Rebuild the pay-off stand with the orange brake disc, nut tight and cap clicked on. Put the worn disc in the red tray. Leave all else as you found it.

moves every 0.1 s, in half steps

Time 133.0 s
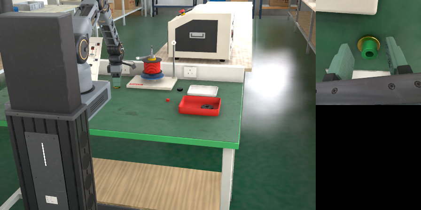C522 R436661705500600500501500400054e425545651

R494534500501500498476
R497522500
R500510500
R500502500
R500500500500500500500
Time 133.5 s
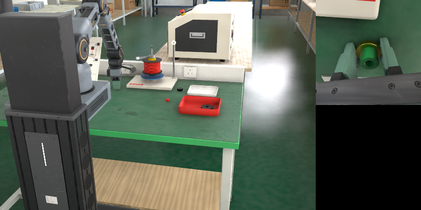C522 R436665705500600500502500400037e425548653

R500500500
hold
R500500500500500500492
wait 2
R500484500
R500468500
R506452500
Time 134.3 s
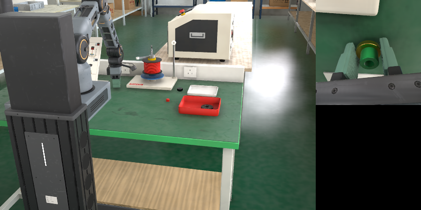C522 R436661705500600500502500400037e424546652

R511440499
R521426497500502500500
R530418496500504500500
R538410496500506500500
R541406495
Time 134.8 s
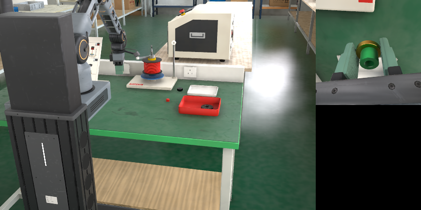C522 R442641704500600501499501400037e426533643

R541404495497504500500
R542406497497506500500
R550410500500506500500
R557414504500504500500
R566422512500504500500
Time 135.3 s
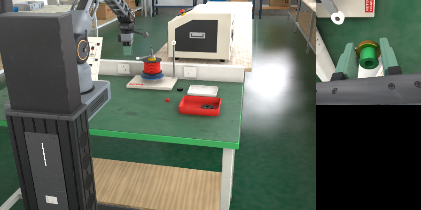C522 R455615704500600500494500400037e429524634

R575434520500504500500
R580452526
R580468532500502500500
R573482531
R563492528501502498500
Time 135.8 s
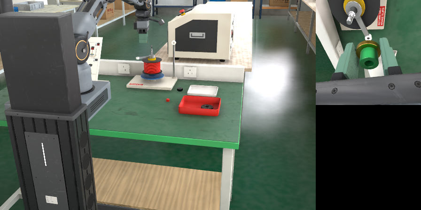C522 R476603711499600500492500400037e438532638

R547500522
R534508516
R521516510
R510522506
R503516503
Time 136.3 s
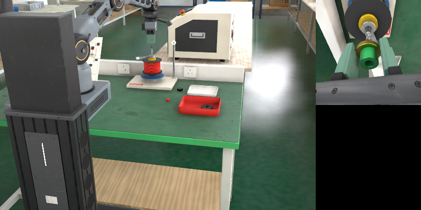C522 R485606715500600500491500400037e443542642

hold
hold
hold
hold
R500508500
R500518500
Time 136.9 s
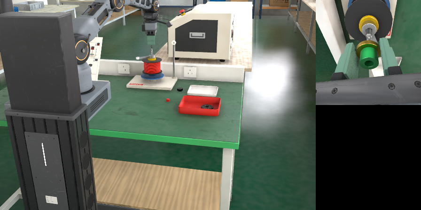C522 R485607715500600500491500400037e443542642

R500524500
R498526499
R498528499
R500532500
R500538500
